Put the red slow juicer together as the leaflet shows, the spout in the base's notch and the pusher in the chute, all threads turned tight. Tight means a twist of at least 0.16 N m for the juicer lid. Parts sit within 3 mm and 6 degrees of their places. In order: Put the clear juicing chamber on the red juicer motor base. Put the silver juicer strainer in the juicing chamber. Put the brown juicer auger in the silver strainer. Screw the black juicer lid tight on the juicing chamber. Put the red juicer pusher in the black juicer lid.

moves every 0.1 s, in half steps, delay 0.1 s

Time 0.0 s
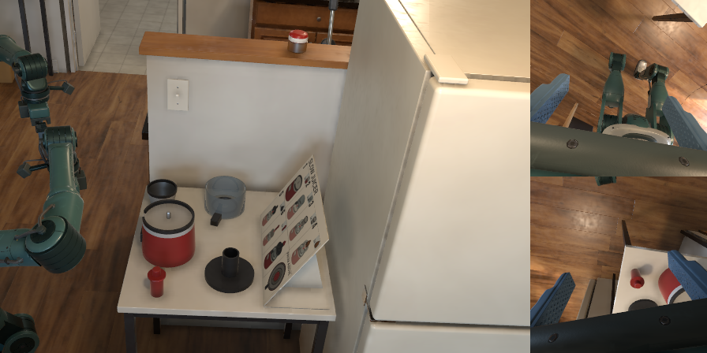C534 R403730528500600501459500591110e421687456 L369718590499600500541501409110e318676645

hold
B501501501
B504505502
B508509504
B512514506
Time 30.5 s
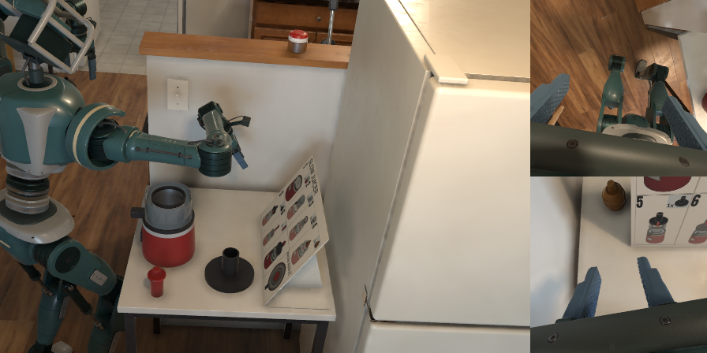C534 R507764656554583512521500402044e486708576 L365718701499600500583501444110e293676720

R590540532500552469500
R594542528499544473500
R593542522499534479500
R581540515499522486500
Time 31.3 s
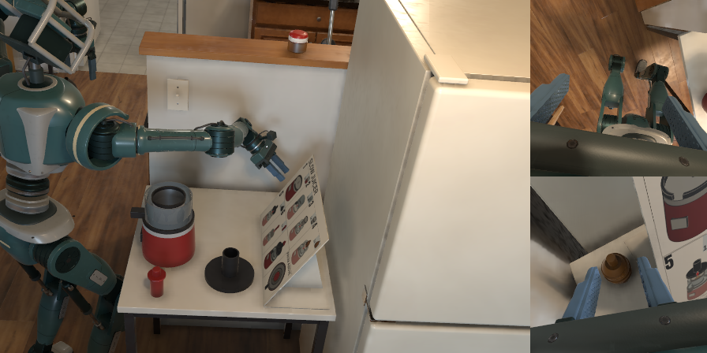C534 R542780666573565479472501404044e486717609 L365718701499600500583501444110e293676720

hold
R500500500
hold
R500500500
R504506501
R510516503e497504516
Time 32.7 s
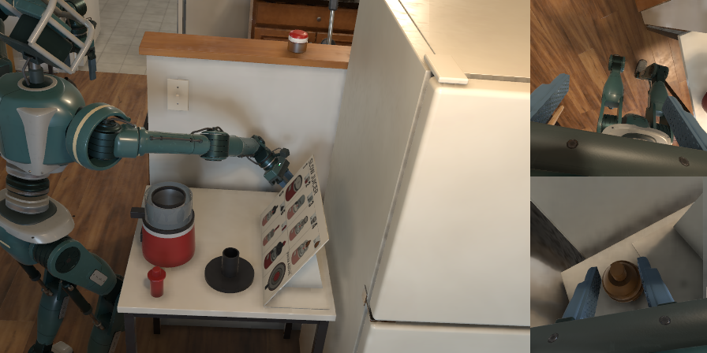C534 R554796666574564479472500404044e482727619 L365718701499600500583501444110e293676720

R506506499500500500460
R502504501500500500460
R500502500500500500467
hold
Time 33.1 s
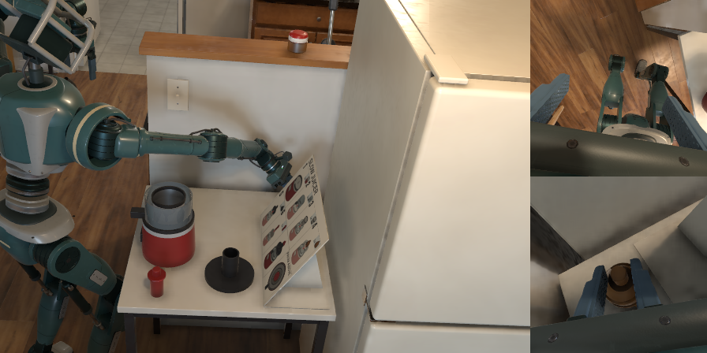C534 R556798666574564479472500404024e481729620 L365718701499600500583501444110e293676720

hold
hold
hold
R500488500
R497476500
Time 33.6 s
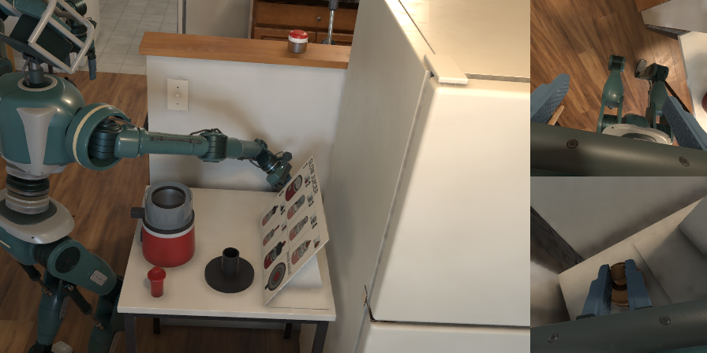C534 R556798666574564479472500404017e481729620 L365718701499600500583501444110e293676720

R487456500
R472442500
R454428499
R439420499
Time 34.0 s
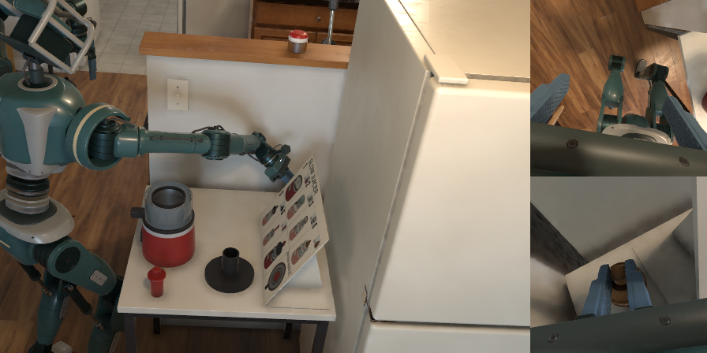C534 R553790666574564479473500404017e484723615 L365718701499600500583501444110e293676720

R432414498e513446462
R430414497500500500500e509450466
R428416493500496500500e506454461
R431416490500490500500
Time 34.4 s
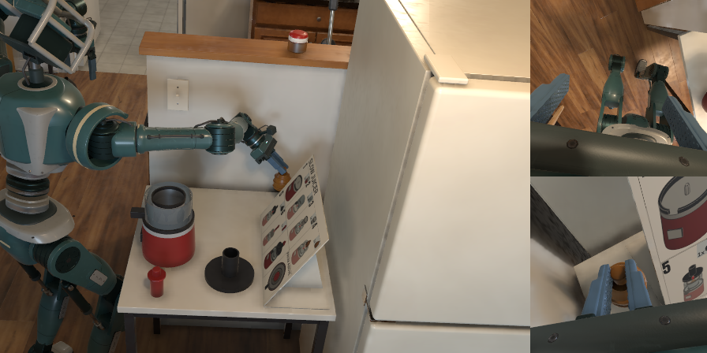C534 R539772666574564480473501404017e487712607 L365718701499600500583501444110e293675721

R433416481500484500500
R435416478500480500500
R435418475499476502500
R438420475499474502500
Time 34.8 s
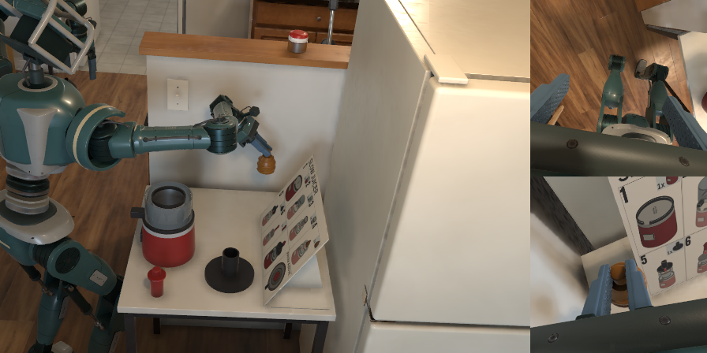C534 R524754662576564489485501401017e488705594 L365718701499600500583501444110e293676720

R445430476500476500500
R454444480500480500500
R469460487500486500500
R481474492500490500500
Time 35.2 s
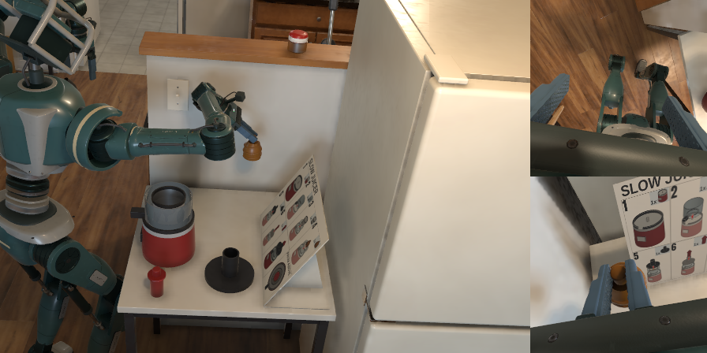C534 R512739657577564502502501400017e487702582 L365718701499600500583501444110e293676720

hold
hold
R500500500
hold
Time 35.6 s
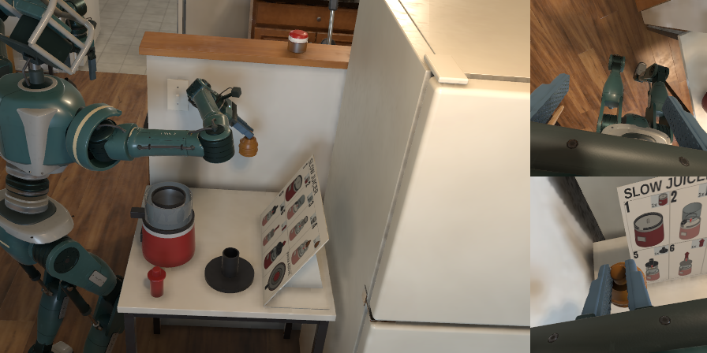C534 R509736655576564506507501400017e486701580 L365718701499600500583501444110e293676720

B499500499
B493499494
B481499484
B467498473
B455498463
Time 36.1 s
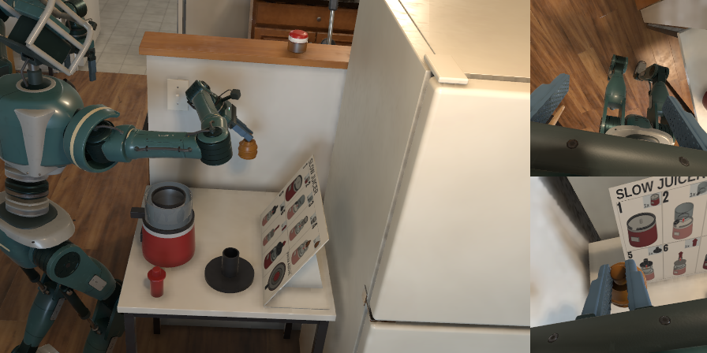C534 R509736649576564504504500400017e483701573 L366718698499600500582500442110e294676719

B447498457
B443499453
B441499451
B443499453
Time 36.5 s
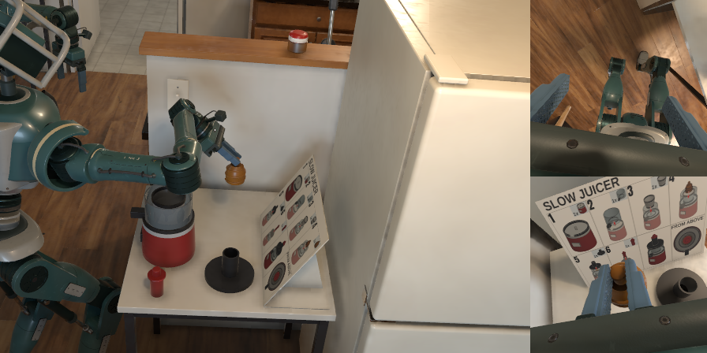C534 R499736610576564494492501400017e465701538 L364718676499600500574501432110e295676707

B449499457
B458499464
B469499474
B482499485
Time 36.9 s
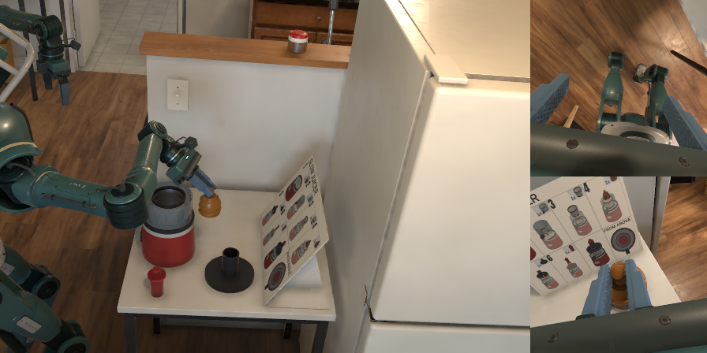C534 R484736571575564484478501402017e440701505 L358718655499600500564501423110e295676695

R502500504
hold
hold
hold
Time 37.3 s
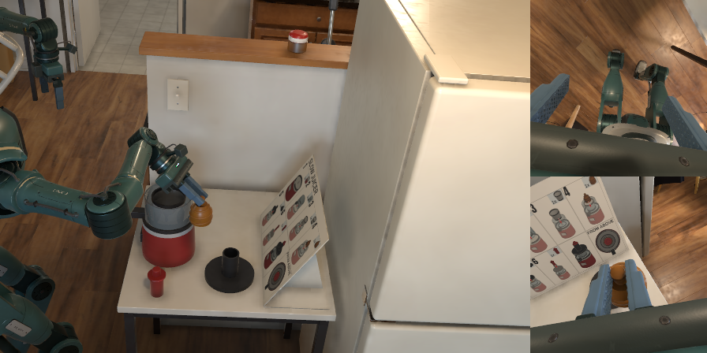C534 R481736564574564482476501403017e435701499 L358718652499600500562501421110e295676693

hold
hold
hold
R494498508500496500500
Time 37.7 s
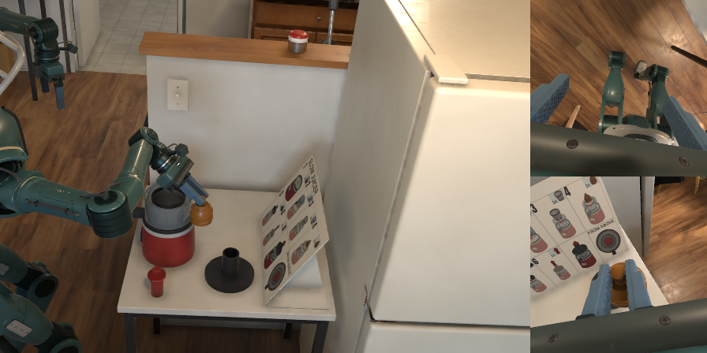C534 R481736564574564482476501403017e435701499 L358718652499600500562501421110e295676693

R485496519500492500500
R473496540500486500500
R460496558500478500500
R446498575500472500500
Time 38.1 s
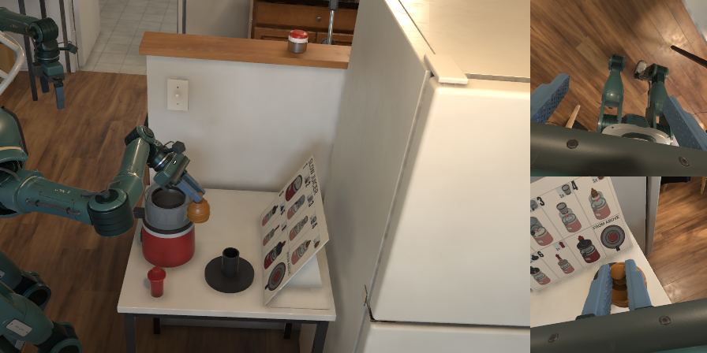C534 R477735568575564486481501402017e436701501 L358718652499600500562501421110e295676693

R436502587500466500500e515480551
R434508593500464500500
R434516590500464500500
R442520577500468500500
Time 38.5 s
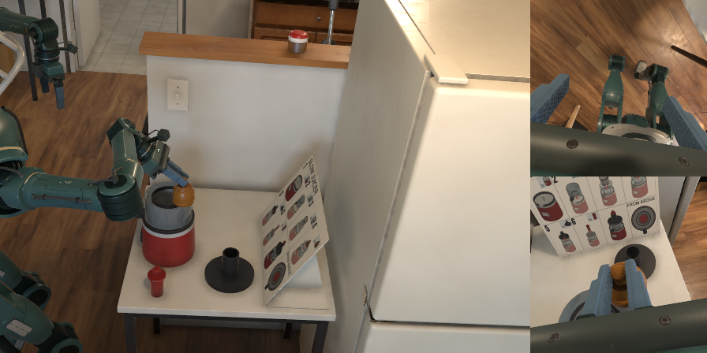C534 R464736587577564505506500400017e439697511 L357718652499600500562501421110e295676693

R454518563500474500500
R467516543500482500500
R481510526500488500500
R491504511
